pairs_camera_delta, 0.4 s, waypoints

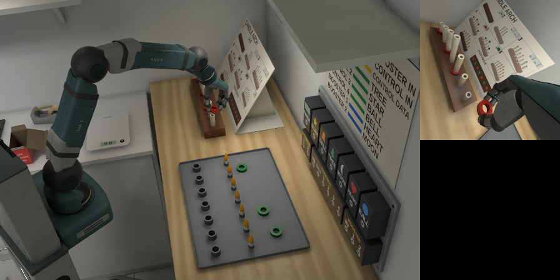R 15 -115 1665, -11 85 52, 80 -24 56, 27, tips 15 25 124, 24 68 125, 6 67 125. Base. Camera 1131, -7 -77 -64

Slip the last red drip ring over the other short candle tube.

position x=-5 y=-27 z=+46 rotation rx=-1.9 ry=-4.5 rz=-0.8 grip=-15 thumb thumb_x=+2 thumb_y=+10 thumb_z=-3 index index_x=-2 index_y=-5 index_z=-1 middle middle_x=+0 middle_y=-4 middle_z=-1 | base forward=+0 left=+0 turn_left=+0.0
